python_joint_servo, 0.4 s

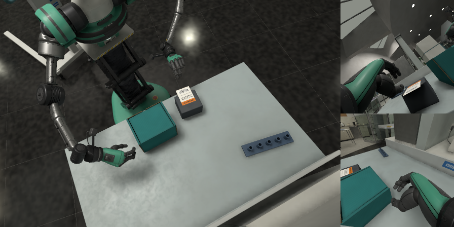R joints 51 45 -32 57 99 -71 -16, 588 -309 154, -19 58 -79, 95 30 0, 25, tips 15 27 124, 24 67 125, 6 67 126, -10 40 66, -21 39 60. L joints 44 63 -95 117 -83 -62 134, 446 131 130, 85 -32 -43, -40 15 -90, 25, tips 15 -27 125, 23 -67 126, 6 -67 126, -10 -40 67, -22 -39 60. Torso joints 323. Base. Camera 992 -304 1099, -38 23 -89, 67 74 -9
right.servo_j([0.885, 0.787, -0.551, 0.996, 1.723, -1.232, -0.274])
right.gripper.move(0.025)
right.move_thumb(0.015, 0.027, 0.124)
right.move_index(0.024, 0.067, 0.125)
right.move_middle(0.006, 0.067, 0.126)
right.move_ring(-0.010, 0.040, 0.066)
right.move_little(-0.021, 0.039, 0.060)
left.servo_j([0.761, 1.105, -1.666, 2.041, -1.440, -1.083, 2.334])
left.gripper.move(0.025)
left.move_thumb(0.015, -0.027, 0.125)
left.move_index(0.023, -0.067, 0.126)
left.move_middle(0.006, -0.067, 0.126)
left.move_ring(-0.010, -0.040, 0.067)
left.move_little(-0.022, -0.039, 0.060)
torso.move(0.323)
base.move(0.000, 0.000, 0.000)

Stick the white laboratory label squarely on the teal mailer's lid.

right.servo_j([0.886, 0.786, -0.551, 0.992, 1.723, -1.233, -0.276])
right.move_index(0.023, 0.067, 0.125)
right.move_middle(0.006, 0.068, 0.125)
right.move_ring(-0.010, 0.041, 0.066)
left.servo_j([0.745, 1.055, -1.668, 1.968, -1.459, -1.094, 2.360])
left.move_thumb(0.015, -0.026, 0.125)
left.move_little(-0.021, -0.039, 0.060)
